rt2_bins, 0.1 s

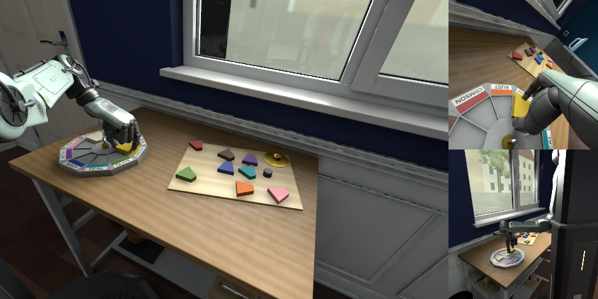R 234 336 45, 0 0 -100, 89 -46 0, 30, tips 19 22 148, 20 88 150, 8 54 76, -14 52 67. Camera 295 -327 440, 37 76 -54, 92 -37 10

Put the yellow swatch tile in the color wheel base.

0 127 128 128 128 128 130 222 128 126 129 128 131 129 128 128 128 128 128 128
